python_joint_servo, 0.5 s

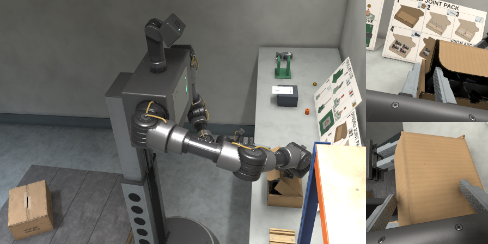R joints 80 9 -106 59 -47 38 61, 558 10 136, -29 62 -73, 95 8 -31, 110. L joints 3 15 -65 104 68 -13 1, 485 132 118, 100 5 -8, 5 -100 -2, 24. Torso joints 893. Base. Camera 529 -1276 1394, -24 75 -62, 97 24 -7
right.servo_j([1.389, 0.163, -1.855, 1.035, -0.814, 0.663, 1.065])
right.gripper.move(0.110)
left.servo_j([0.049, 0.258, -1.133, 1.813, 1.189, -0.229, 0.012])
left.gripper.move(0.024)
torso.move(0.893)
base.move(0.000, 0.000, 0.000)

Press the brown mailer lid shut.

right.servo_j([1.345, 0.264, -1.809, 1.261, -0.723, 0.399, 1.045])
left.servo_j([0.076, 0.725, -1.169, 2.298, 0.958, -0.612, -0.150])
